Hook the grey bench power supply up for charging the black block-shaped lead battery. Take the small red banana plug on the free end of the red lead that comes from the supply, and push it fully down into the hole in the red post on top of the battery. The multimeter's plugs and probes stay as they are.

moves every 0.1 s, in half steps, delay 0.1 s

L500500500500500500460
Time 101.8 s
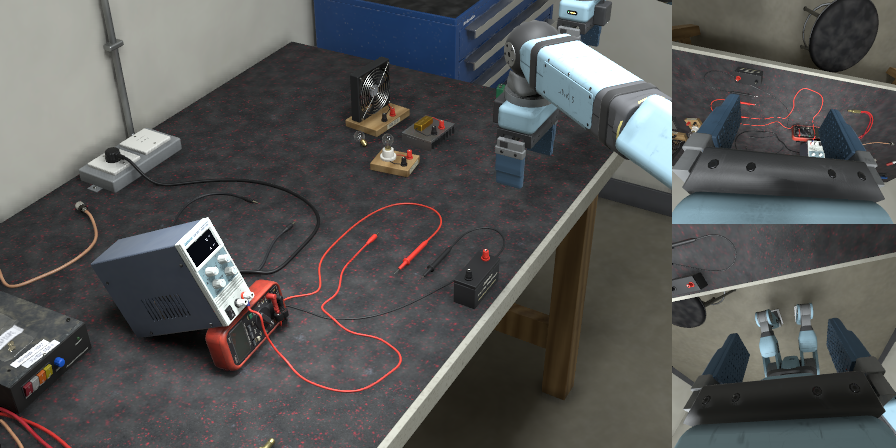C535 R600686643500600500555500583094e676682693 L559682539500600500445500417094e593633445

L500508488502498504460
L498520471506498510460
L494536450512496519460
L490550432518496524479
L488554424522496526500
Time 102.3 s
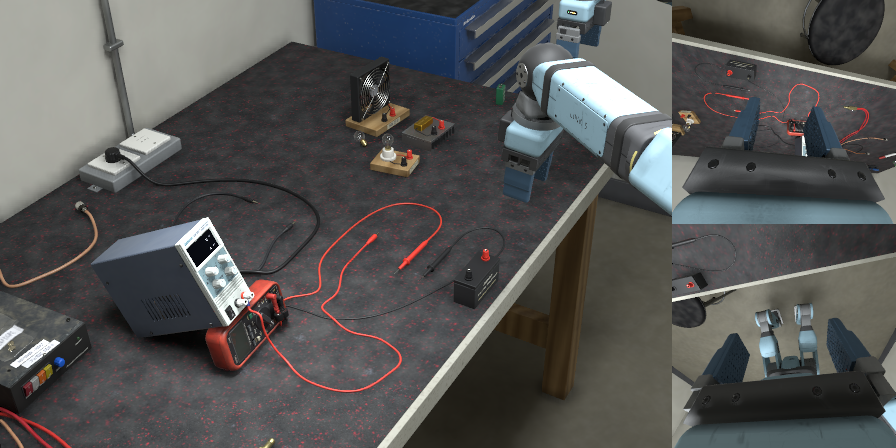C535 R600687643500600500555500583094e676682693 L558686533492600505446500416054e595638437

L486552428524498527500
L486546439524502523500
L484540452523504520500
L483534458522506517500
L482530467522508515500
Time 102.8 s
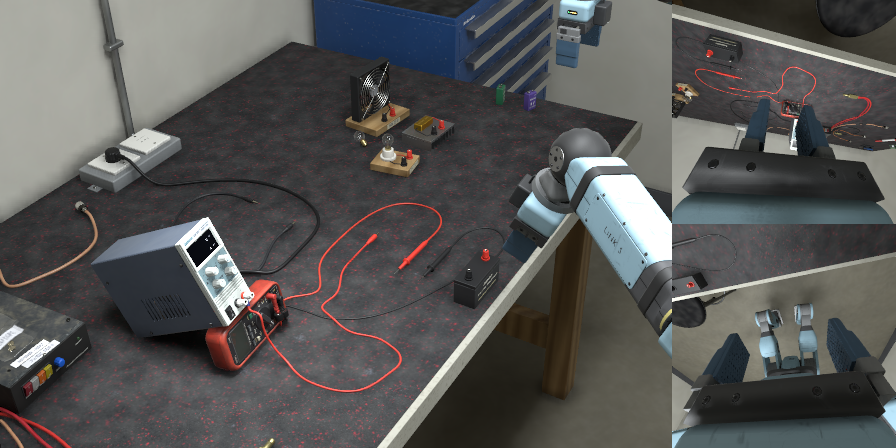C535 R600686643500600500555500583094e676682693 L554700514468590529445507417034e601678411

L478530474523512513500e507702511
L475528479524516511500
L471526486526520510500
L469524498525522509500
L468520512521526507500
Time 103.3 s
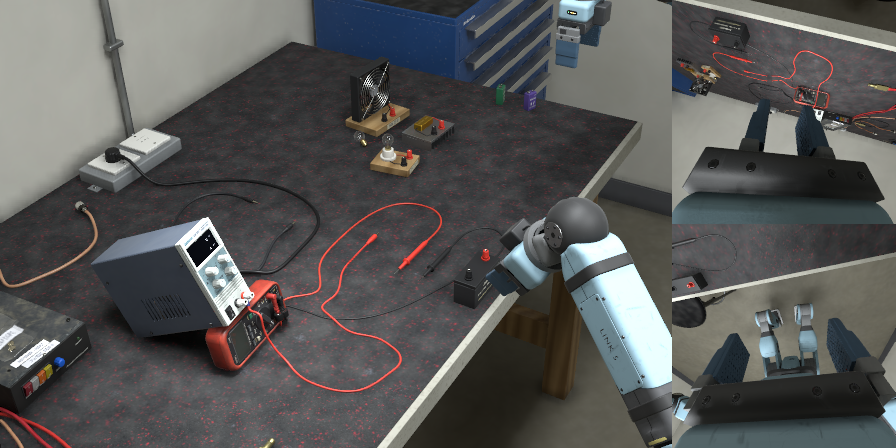C535 R600686643500600500555500583094e676682693 L548708509465577554432519429034e604728413

L467516522519530504500
L465516533517532503500
L464516544512534502500
L464516555508534502500
L466514564503534499500e444478537
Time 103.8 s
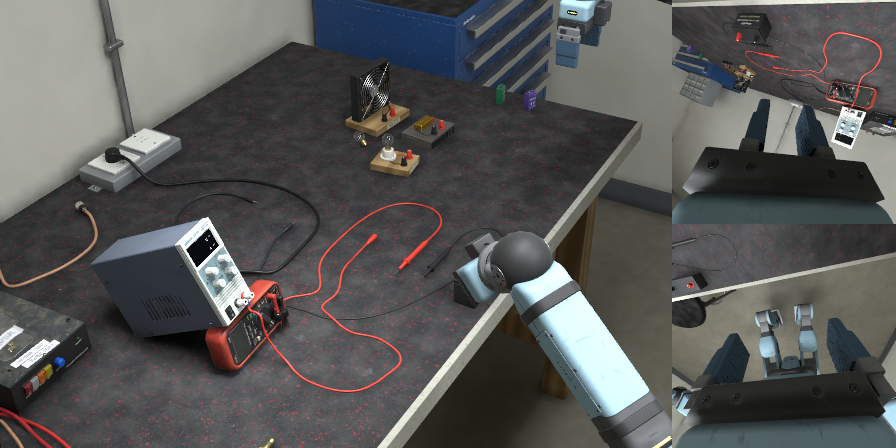C535 R600686643500600500555500583094e676682693 L538712517482566573414525456034e602736418

L466516568500536500500e436496560
L465518574496536502500e432514583
L465520581492534502500
L467522590487532502500
L468526592484532504500e436500609
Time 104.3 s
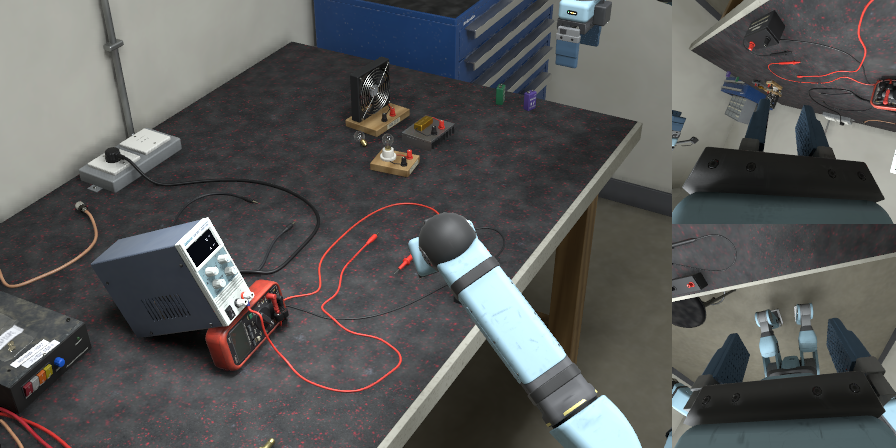C535 R600686643500600500555500583094e676682693 L528717538506569573404524486034e585736437

L470528593483532506500e442488605
L471528592482530508500
L472532590479526509500
L472534590475524511500
L472536590474524513500
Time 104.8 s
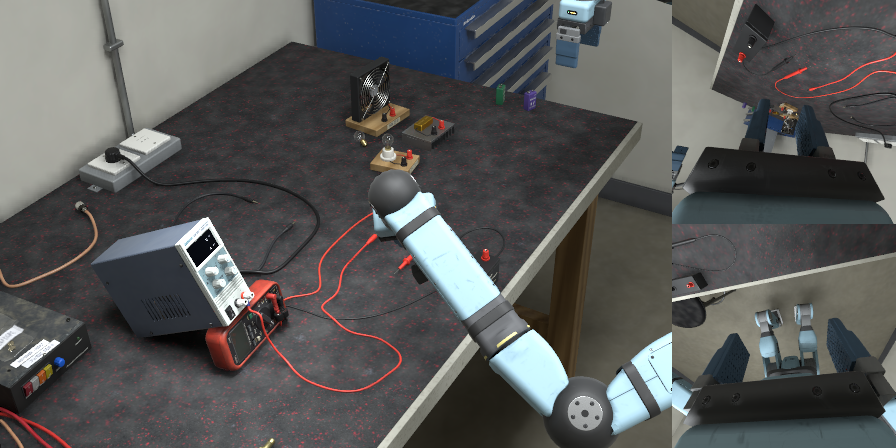C535 R600686643500600500555500583094e676682693 L520726563521581555402517511034e569734467

L472536590476524514500
L473540588476522514500
L474542586475520516500
L476544587476520518500
L475544585475520520500
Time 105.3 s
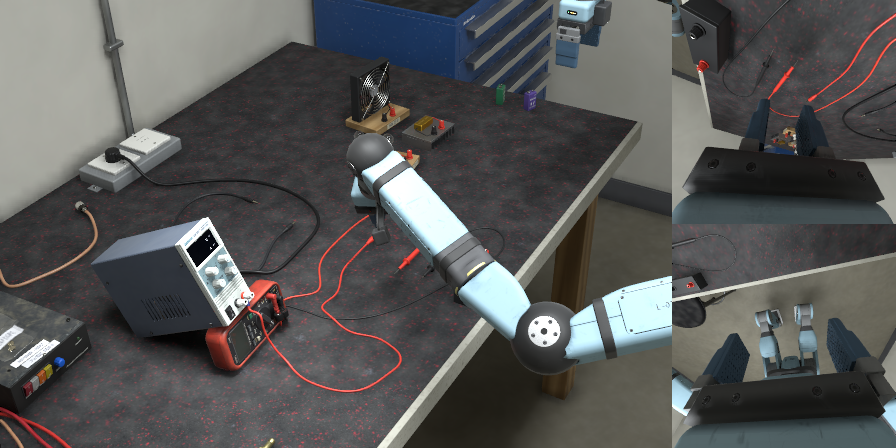C535 R600686643500600500555500583094e676682693 L512736587519593530405510530034e563726497

L476548583475520523500
L475550585477520524500
L473554584480518523500
L471556583483518525500
L474552570489516524500
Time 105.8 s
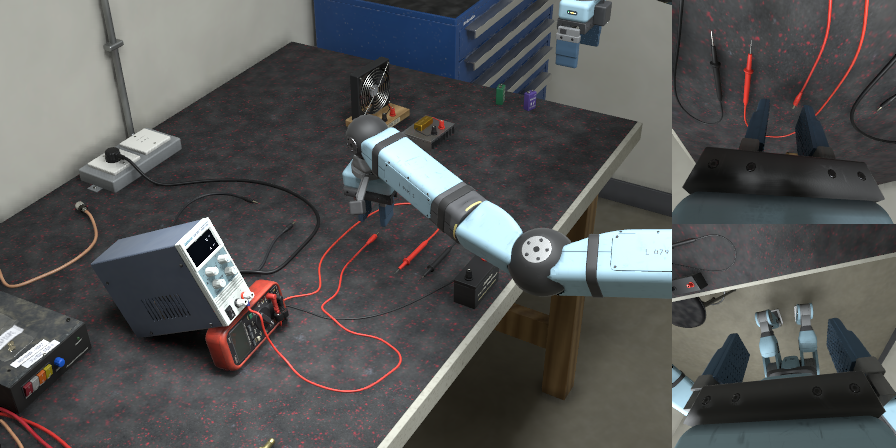C535 R600686643500600500555500583094e676682693 L505748608506599509411501545034e566716528

L479540548496512519500
L487526527500508512500
L492512509501504505500
hold
L500502500
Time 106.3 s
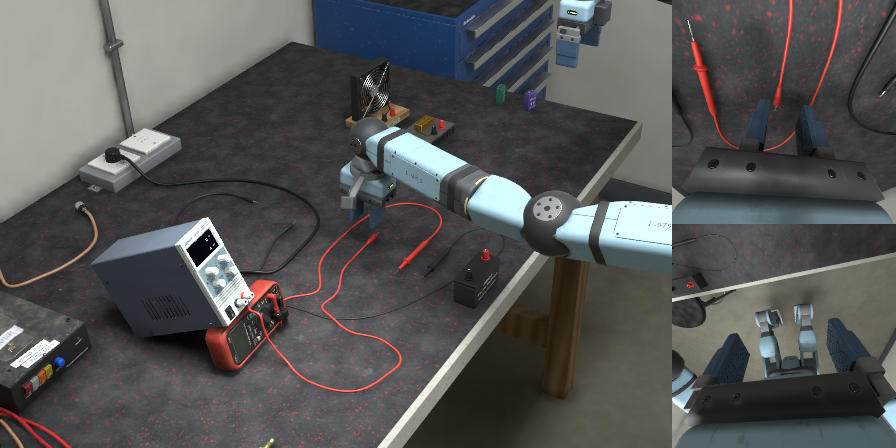C535 R600686643500600500555500583094e676682693 L501757620493600504417492555034e573712546

hold
hold
L503516499500500500490
L504530500499500497500
L504544500498502496500
L503548502
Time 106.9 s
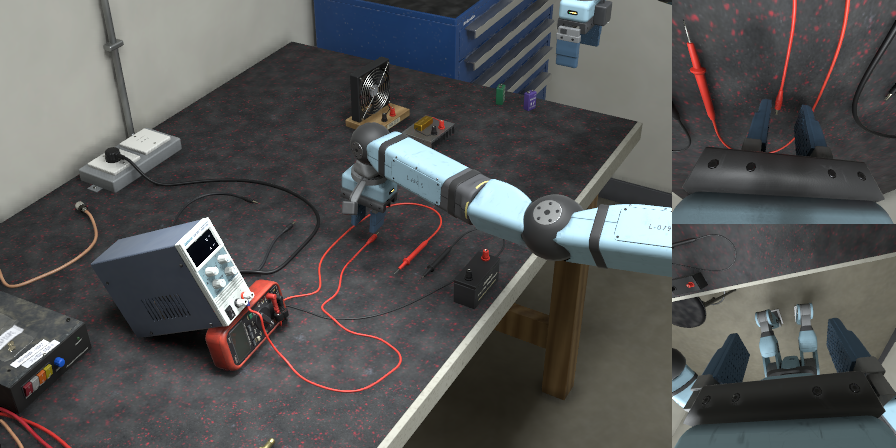C535 R600686643500600500555500583094e676682693 L501761620494600504417492555024e574713546

L503542499
L501530498
L500520500
L499514502
hold
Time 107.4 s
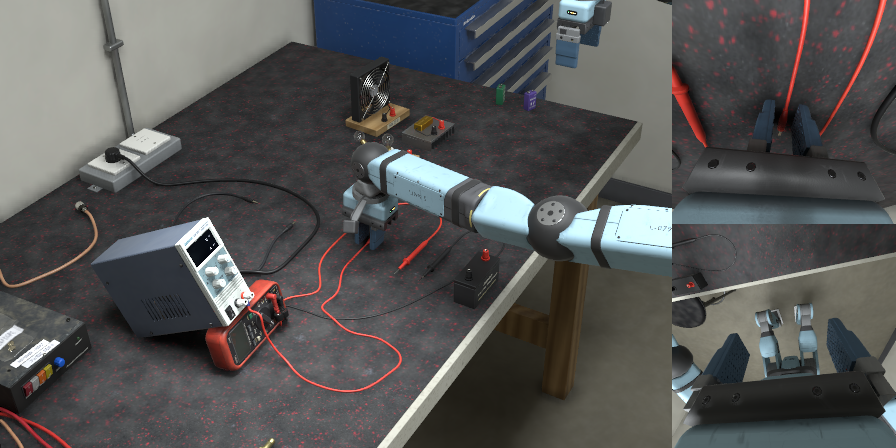C535 R600686643500600500555500583094e676682693 L502771620495600504417494555024e576716549

L500504500
hold
L500504500500500500476
hold
hold
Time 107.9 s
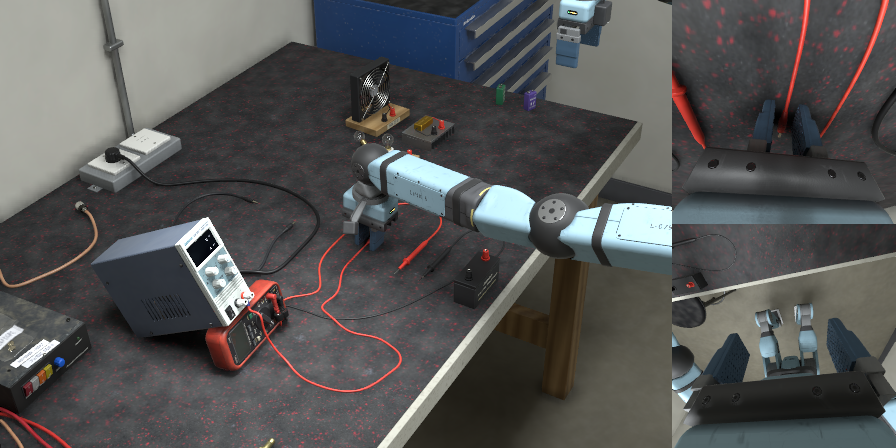C535 R600686643500600500555500583094e676682693 L502771620495600504417493556024e577716550

hold
hold
hold
L500484500
L501466498499500502500
L503450495496508511500
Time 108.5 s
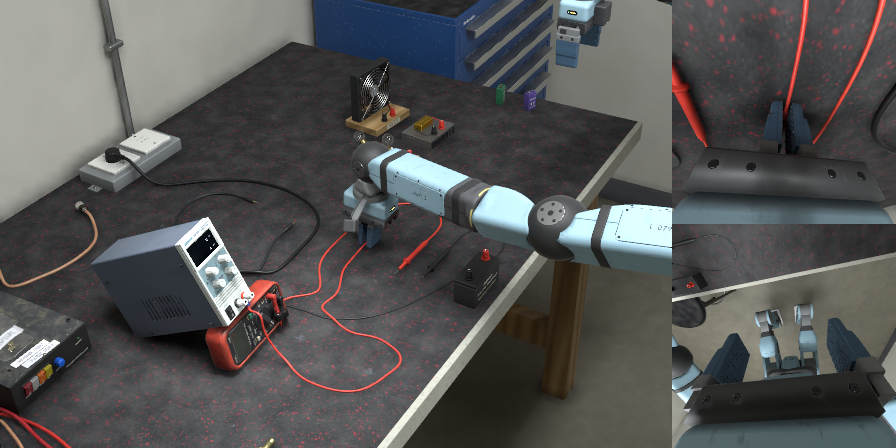C535 R600687643500600500555500583094e676682693 L502770620494600503417493556008e576716549

L507444495492514523500
L511448493491518527500
L515454490490520529500
L519460488490520529500
L523462488489520531500
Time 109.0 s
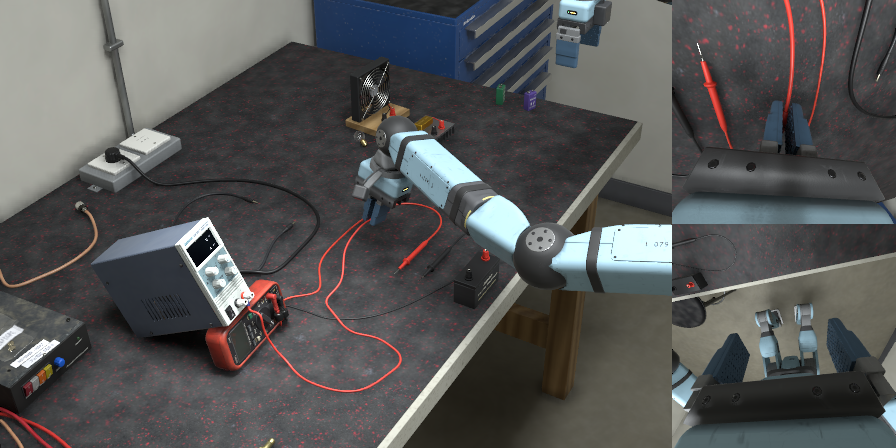C535 R600686643500600500555500583094e676682693 L505755618471596498430480568008e569718534

L526464487489518531500
L529466486490518529500
L531470486490520529500e483488453
L534472485488520530500
L537474484488518530500
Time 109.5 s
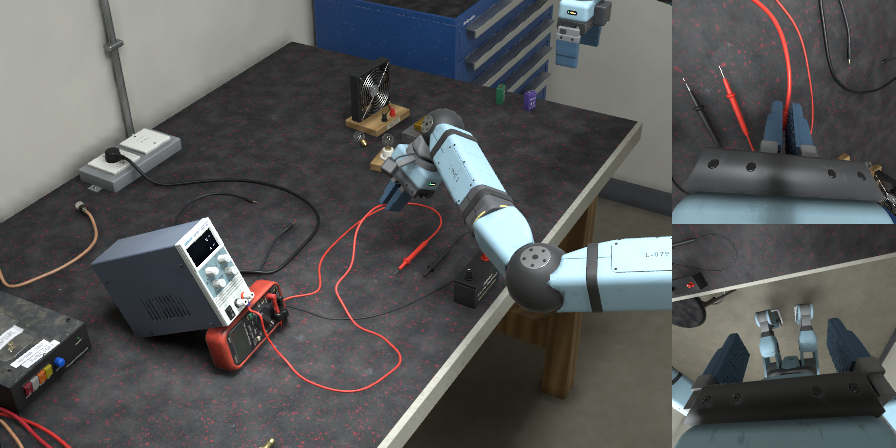C535 R600686643500600500555500583094e676682693 L513746614444583497451470582008e564718520

L539478483490518529500
L540480482490520529500
L544482484489520531500
L547484483489518531500
L547486483489518531500
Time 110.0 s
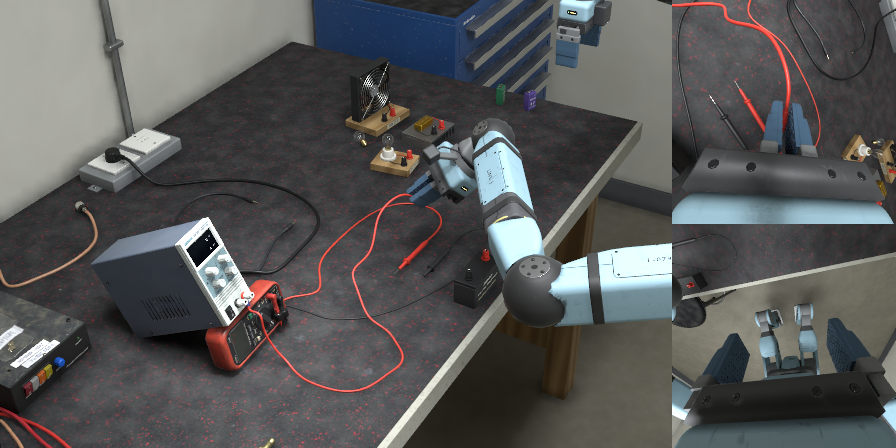C535 R600686643500600500555500583094e676682693 L523740610424566501474468591008e561715510

L548490481489518531500
L549492482490520529500
L550494480490520529500
L552496481489518531500
L552498481489518531500
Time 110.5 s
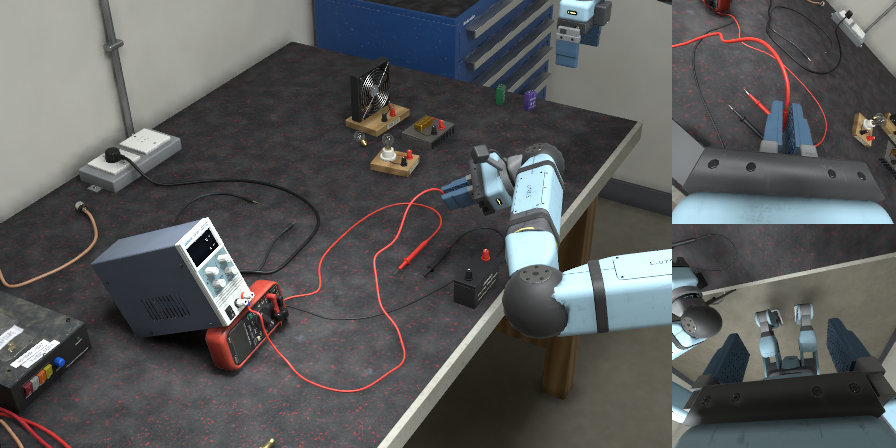C535 R600686643500600500555500583094e676682693 L538737604409539513503475597008e560713501

L551500483489518531500
L552502481489518531500e496486486
L552502481489520531500
L551504483490520529500
L550506485490518529500
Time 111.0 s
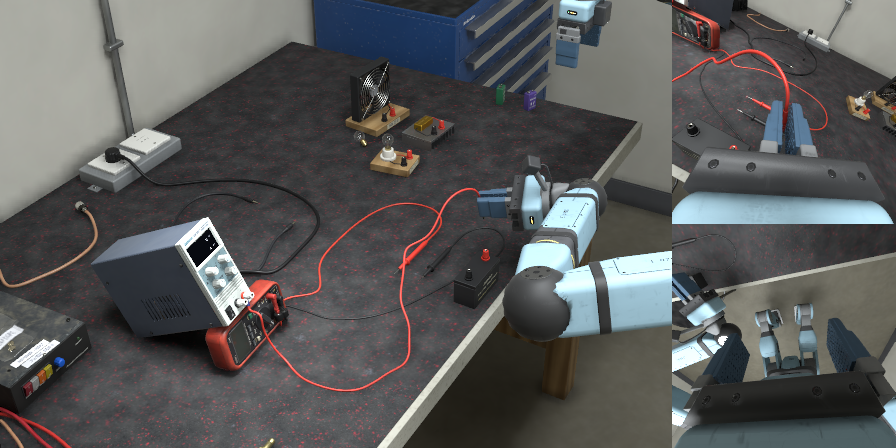C535 R600686643500600500555500583094e676682693 L553737600405514527526489596008e559711497

L541506489491514525500
L527504493495510518500
L514504496498506508500
L504502498499502502500
hold
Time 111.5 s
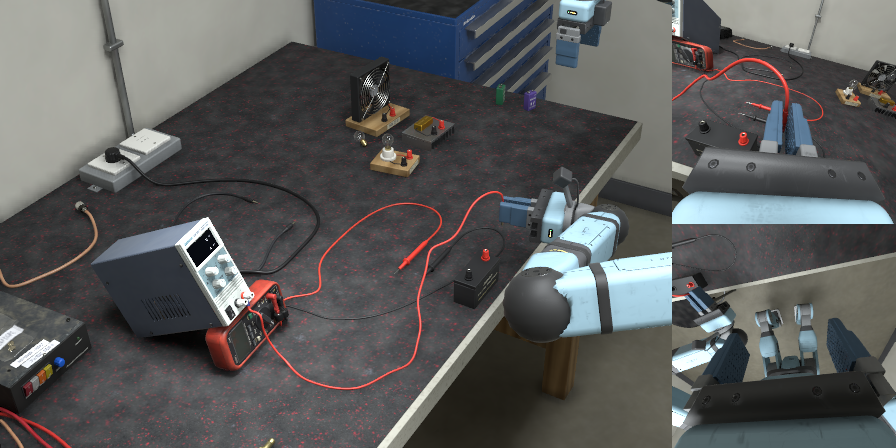C535 R600686643500600500555500583094e676682693 L561739597407500537537500593008e559710496

hold
L488502489
L478504474
L467510461
L465516457e500490447
L473520466
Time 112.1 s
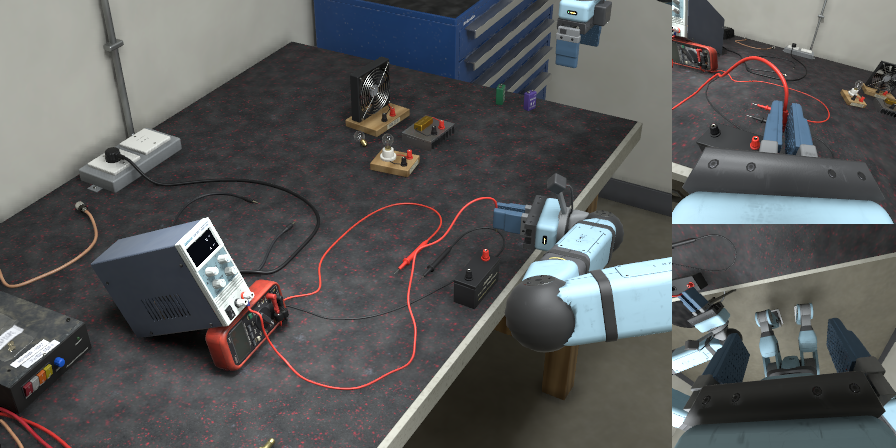C535 R600686643500600500555500583094e676682693 L557740592407500537537500593008e559709489

L485520482
L492518493
L498514499
L500510500
L500510500
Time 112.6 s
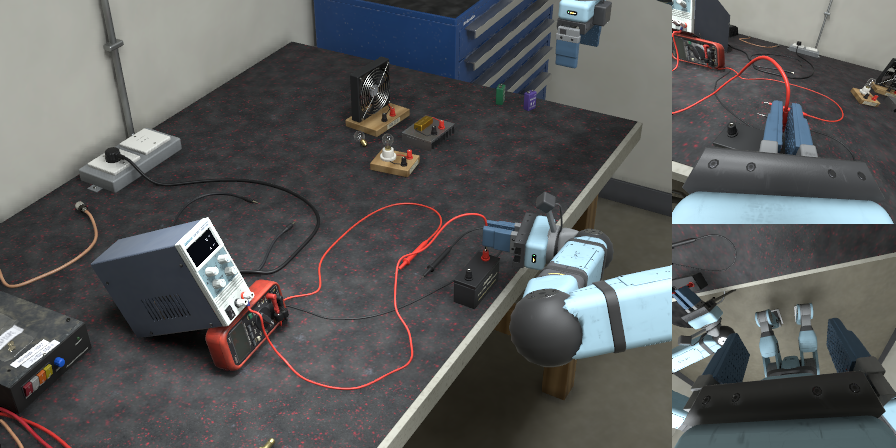C535 R600687643500600500555500583094e676682693 L553745587407500537537500593008e559710484

L500510500
L500512500
hold
hold
L500504500498500499500
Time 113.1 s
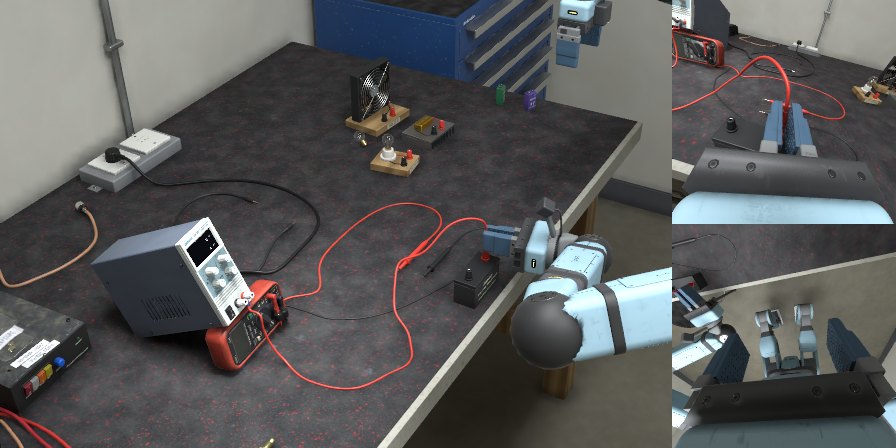C535 R600686643500600500555500583094e676682693 L553747587407499537537500593008e560711484

hold
hold
L500508500
L500512500
L500516500
L500518500
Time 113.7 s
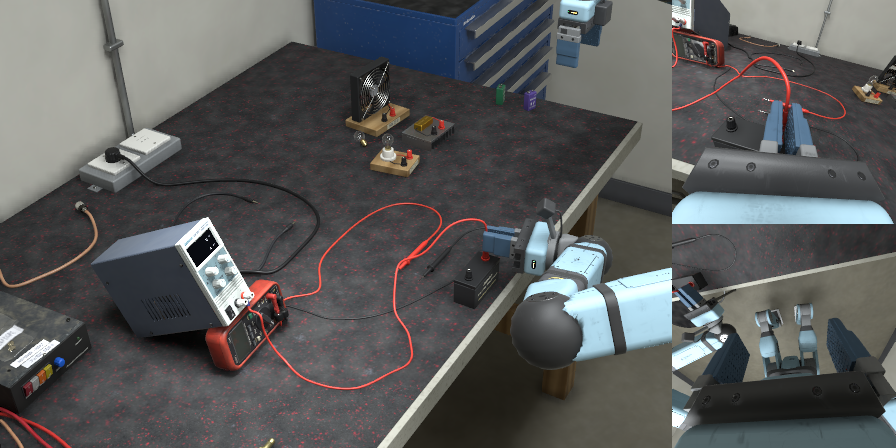C535 R600686643500600500555500583094e676682693 L553747587407499537537500593008e560711484

L500518500
L500516500
hold
hold
L499510502
L499502502
